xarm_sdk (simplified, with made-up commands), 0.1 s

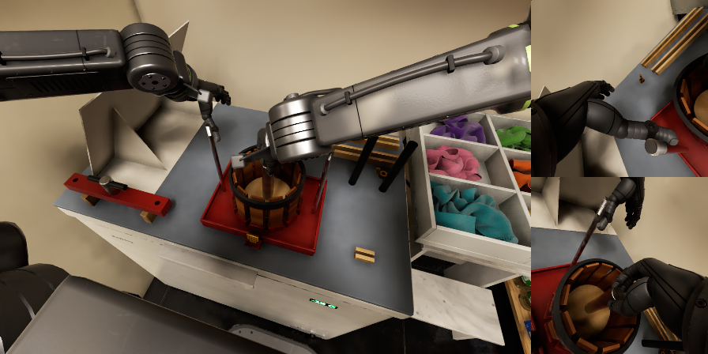R 435 106 172, 1 3 -100, 87 50 2, 18, tips 12 22 104, 20 53 105, 5 53 105, -8 36 47, -18 35 43. L 499 253 199, -1 0 -100, -100 9 1, 81, tips 58 19 87, 18 -104 94, 4 -105 96, -11 -105 92, -24 -101 75. Base. Head 17 52. Camera 131 15 545, 58 18 -79, 29 -96 -1
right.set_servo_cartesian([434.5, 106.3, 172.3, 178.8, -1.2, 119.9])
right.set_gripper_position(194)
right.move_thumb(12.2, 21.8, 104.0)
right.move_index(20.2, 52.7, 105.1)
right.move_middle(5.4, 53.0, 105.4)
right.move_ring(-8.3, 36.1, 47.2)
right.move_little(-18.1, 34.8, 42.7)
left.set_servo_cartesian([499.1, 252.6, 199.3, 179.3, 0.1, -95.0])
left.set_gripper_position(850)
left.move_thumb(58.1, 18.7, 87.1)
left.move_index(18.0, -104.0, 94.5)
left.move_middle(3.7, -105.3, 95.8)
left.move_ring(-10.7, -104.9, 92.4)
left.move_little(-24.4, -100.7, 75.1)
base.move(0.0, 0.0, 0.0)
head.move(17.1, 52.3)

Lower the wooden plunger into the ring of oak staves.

right.set_servo_cartesian([432.1, 109.6, 181.5, 178.8, -1.0, 119.9])
right.set_gripper_position(39)
right.move_thumb(13.6, 44.1, 96.2)
right.move_index(18.3, 42.7, 101.9)
right.move_middle(4.7, 39.1, 98.4)
right.move_ring(-8.5, 35.5, 46.7)
right.move_little(-17.6, 34.0, 43.4)
left.set_servo_cartesian([496.7, 255.3, 199.7, 179.6, -0.3, -95.3])
left.move_thumb(-3.8, 42.2, 76.6)
left.move_index(17.9, -104.1, 94.4)
left.move_middle(3.7, -105.2, 95.8)
left.move_ring(-10.6, -105.3, 92.1)
left.move_little(-24.0, -100.8, 75.0)
base.move(0.2, -0.1, 0.0)
head.move(17.0, 52.3)
